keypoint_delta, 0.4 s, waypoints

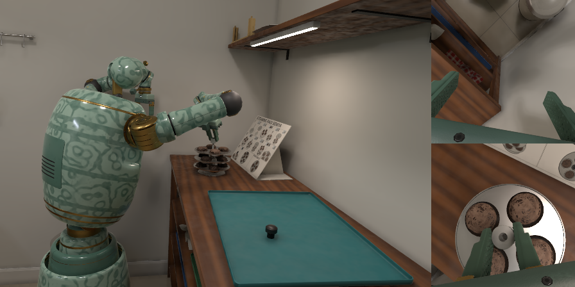R 8 275 1524, 27 87 42, 84 0 -55, 26. L -363 209 1661, 0 100 0, -73 0 69, 110. Base. Camera 450, 1 19 98, 100 -6 0

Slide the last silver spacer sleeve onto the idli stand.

R500504500504499498496499503 L500500500 B500500500
